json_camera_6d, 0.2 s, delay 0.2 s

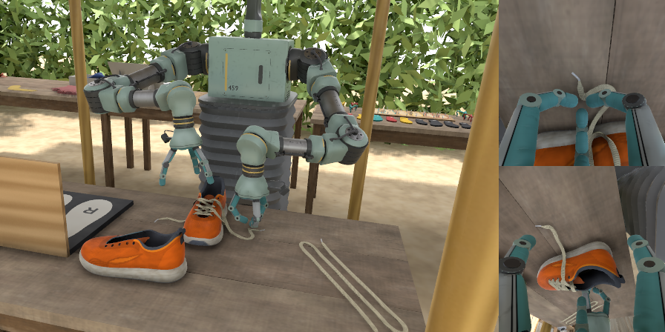R -178 32 1212, 8 97 22, 92 -16 36, 142, tips 0 -82 146, 71 41 147, -71 41 147. L 3 164 1151, -4 95 32, 28 32 -90, 15, tips 0 16 133, 13 -8 133, -13 -8 132. Base. Camera 535, 5 -95 -32
{"right": {"position": [-0.178, 0.032, 1.212], "rotation": [-0.384, -0.175, 0.907, 0.920, -0.159, 0.359], "gripper": 0.142, "thumb": [0.000, -0.082, 0.146], "index": [0.071, 0.041, 0.147], "middle": [-0.071, 0.041, 0.147]}, "left": {"position": [0.003, 0.164, 1.151], "rotation": [0.958, -0.051, 0.284, 0.285, 0.320, -0.904], "gripper": 0.015, "thumb": [0.000, 0.016, 0.133], "index": [0.013, -0.008, 0.133], "middle": [-0.013, -0.008, 0.132]}, "base": [0.000, 0.000, 0.000]}

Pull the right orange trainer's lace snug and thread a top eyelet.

{"right": {"position": [-0.177, 0.032, 1.212], "rotation": [-0.384, -0.175, 0.907, 0.920, -0.158, 0.359], "gripper": 0.142, "thumb": [0.000, -0.082, 0.146], "index": [0.072, 0.041, 0.147], "middle": [-0.071, 0.041, 0.147]}, "left": {"position": [0.003, 0.184, 1.159], "rotation": [0.959, -0.047, 0.279, 0.279, 0.317, -0.906], "gripper": 0.015, "thumb": [0.000, 0.016, 0.133], "index": [0.013, -0.007, 0.133], "middle": [-0.013, -0.008, 0.132]}, "base": [0.000, 0.000, 0.000]}
